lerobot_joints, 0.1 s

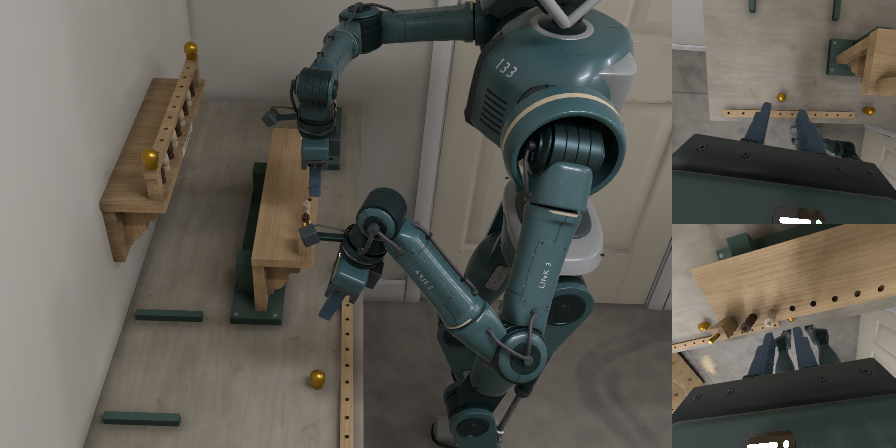R joints 83 7 -83 87 82 -96 79, 435 43 242, 1 0 -100, 1 -100 0, 26. L joints 10 35 9 129 44 -115 9, 397 330 223, 35 -5 -94, -17 -99 0, 36. Torso joints 484. Base. Camera 376 1169 1094, 1 -77 -64, -100 -3 2
{"right_j1.pos": 82.6, "right_j2.pos": 6.9, "right_j3.pos": -82.6, "right_j4.pos": 87.0, "right_j5.pos": 81.8, "right_j6.pos": -96.0, "right_j7.pos": 78.5, "right_grip.pos": 24, "left_j1.pos": 10.3, "left_j2.pos": 35.0, "left_j3.pos": 8.7, "left_j4.pos": 129.0, "left_j5.pos": 43.9, "left_j6.pos": -115.0, "left_j7.pos": 9.5, "left_grip.pos": 33, "t1.pos": 483.8, "forward.pos": 0.0, "left.pos": 0.0, "turn_left.pos": 0.0}

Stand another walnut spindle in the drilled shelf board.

{"right_j1.pos": 83.3, "right_j2.pos": 15.9, "right_j3.pos": -82.3, "right_j4.pos": 99.0, "right_j5.pos": 84.2, "right_j6.pos": -96.8, "right_j7.pos": 81.7, "right_grip.pos": 24, "left_j1.pos": 10.4, "left_j2.pos": 35.0, "left_j3.pos": 8.6, "left_j4.pos": 128.9, "left_j5.pos": 43.9, "left_j6.pos": -115.1, "left_j7.pos": 9.5, "left_grip.pos": 33, "t1.pos": 483.5, "forward.pos": 0.0, "left.pos": -0.1, "turn_left.pos": 0.0}
